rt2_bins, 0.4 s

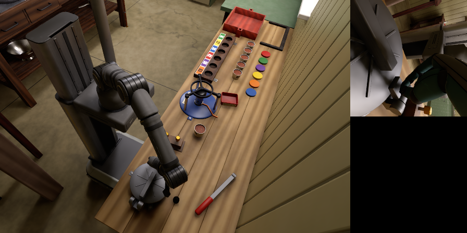R 392 -170 56, 2 46 -89, -100 3 -1, 0, tips 12 36 102, 14 43 102, 5 37 61. Base. Camera 562 -490 908, -21 54 -82, 90 44 6

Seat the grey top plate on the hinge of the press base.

0 128 128 128 128 128 128 255 127 127 129 128 129 128 128 128 127 128 128 128
